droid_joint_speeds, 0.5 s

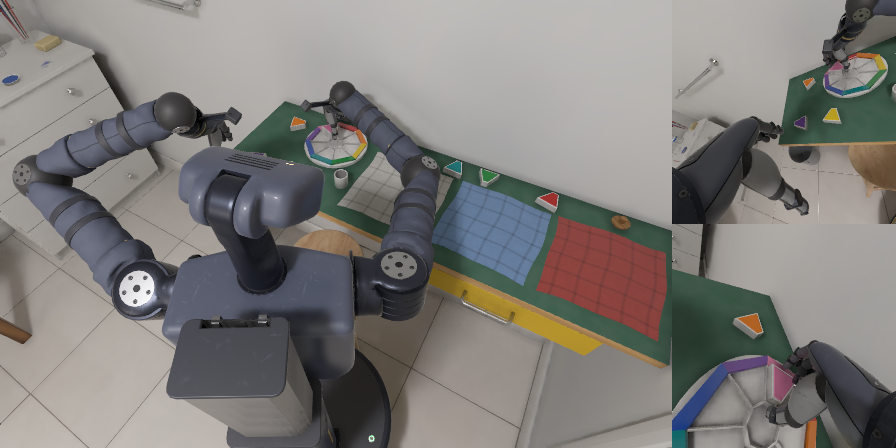R joints 80 19 -67 64 55 -68 27, 733 -95 864, 4 1 -100, 97 25 4, 41, tips 15 8 124, 15 85 125, 6 43 74, -10 41 65, -21 39 60. L joints 114 50 -77 125 85 -97 73, 445 162 1032, 0 0 -100, -100 0 0, 96, tips 15 12 123, 21 -106 124, 4 -106 125, -13 -107 122, -28 -104 102. Torso joints 537. Base. Camera -246 -140 1643, 60 3 -80, -1 -100 -5

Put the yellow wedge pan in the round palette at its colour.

[0.11, -0.02, 0.05, 0.00, 0.03, -0.13, 0.00, 0.56, 0.000, -0.002, 0.000, 0.000, 0.003, 0.000, 0.000, 0.000, 0.000, 0.000, 0.000, 0.000, 0.000, 0.000, 0.000, -0.01, 0.07, 0.01, -0.03, 0.00, 0.01, -0.10, 0.00, 0.000, 0.000, 0.000, 0.000, 0.000, 0.000, 0.000, 0.000, 0.000, 0.000, 0.000, 0.000, 0.000, 0.000, 0.000, 0.000, 0.000, 0.000, 0.000]
